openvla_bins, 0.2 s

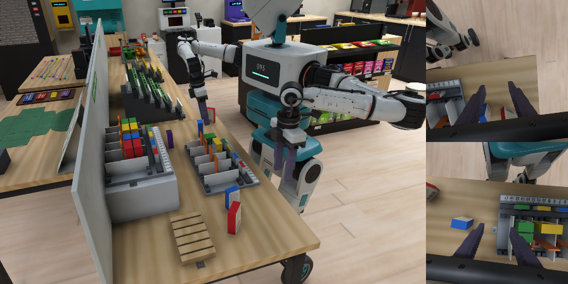R -36 -105 1362, 18 85 50, 23 46 -86, 61. L 223 95 936, 2 88 48, 31 45 -84, 54. Base. Camera 706, -3 -87 -49

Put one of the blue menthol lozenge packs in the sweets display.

115 111 166 132 139 121 121 128 128 128 128 128 128 107 128 128 128
